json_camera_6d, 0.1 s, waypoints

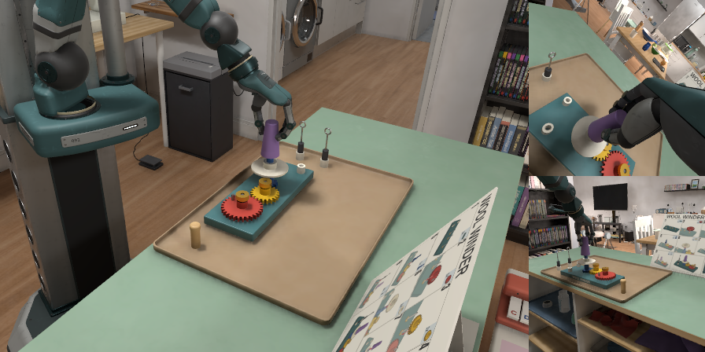R 17 -98 1070, -2 84 55, 94 21 -28, 25, tips 15 25 124, 21 65 126, 4 65 125. Camera 640, 4 -85 -52
{"arm": {"position": [0.017, -0.098, 1.070], "rotation": [0.352, -0.505, 0.788, 0.936, 0.211, -0.284], "gripper": 0.025, "thumb": [0.015, 0.025, 0.124], "index": [0.021, 0.065, 0.126], "middle": [0.004, 0.065, 0.125]}}

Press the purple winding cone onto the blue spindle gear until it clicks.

{"arm": {"position": [0.017, -0.091, 1.074], "rotation": [0.345, -0.503, 0.793, 0.938, 0.206, -0.278], "gripper": 0.012, "thumb": [0.017, 0.043, 0.119], "index": [0.020, 0.052, 0.122], "middle": [0.004, 0.061, 0.123]}}
